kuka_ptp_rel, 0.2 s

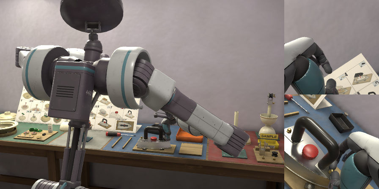R joints 53 49 -50 116 38 -66 31, 644 -160 59, -1 0 -100, 92 40 -1, 0, tips 20 48 133, 31 68 135, 9 55 85. L joints 117 54 -101 106 37 -56 74, 849 245 343, 37 2 -93, -93 -4 -37, 5, tips 25 -40 134, 26 -77 136, 9 -54 92. Torso joints 507. Base. Camera -988 -625 677, 92 35 -20, 36 -93 0

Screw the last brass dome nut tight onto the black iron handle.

R: PTP_REL {A1 -2.80, A2 -5.24, A3 1.69, A4 2.12, A5 -14.39, A6 -14.73, A7 21.15}
R: GRIP(0.3)
R: SET_index({index_x 0.3, index_y -2.3, index_z -0.1})
R: SET_middle({middle_x -0.1, middle_y 0.1, middle_z -1.2})
L: PTP_REL {A1 -0.18, A2 0.03, A3 -0.07, A4 0.00, A5 -0.11, A6 0.09, A7 0.09}
L: GRIP(5.1)
SET_torso({t1 1.0})
